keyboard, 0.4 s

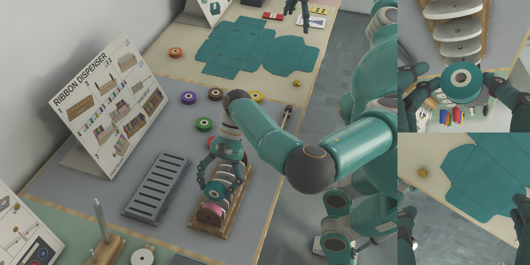R 367 767 1438, 0 100 -1, -29 1 96, 126, tips 0 -75 146, 12 74 147, -12 74 147. L 45 859 701, -20 88 -44, 85 -6 -52, 61, tips 0 32 145, 12 -54 146, -12 -36 147. Base. Camera 1750, 0 68 73, 100 1 0

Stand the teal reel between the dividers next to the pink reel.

L> f20 w1 x15
